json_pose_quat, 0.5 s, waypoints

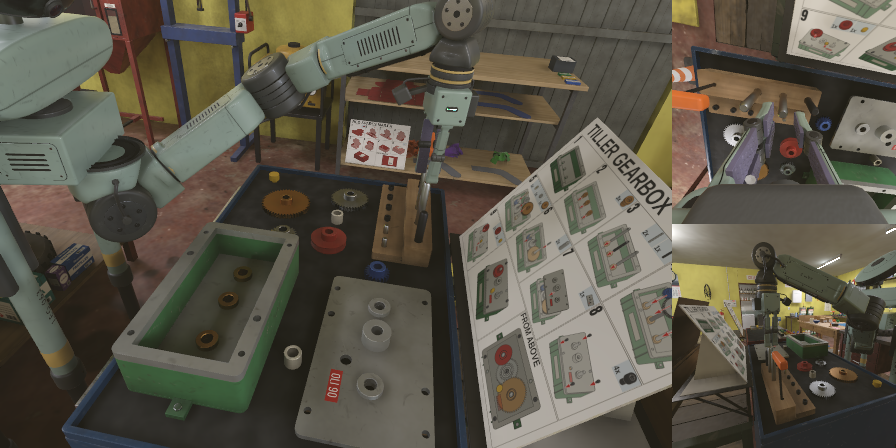R 787 -34 161, 0 0 -100, -7 -100 0, 26. Base. Camera 558 -651 480, 9 81 -58, 100 -7 6
{"arm": {"position": [0.787, -0.034, 0.161], "rotation": [0.000, -0.999, 0.037, -0.001], "gripper": 0.026}, "base": [0.000, 0.000, 0.000]}

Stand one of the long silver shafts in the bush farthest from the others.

{"arm": {"position": [0.787, -0.033, 0.083], "rotation": [0.000, -0.999, 0.037, 0.000]}}
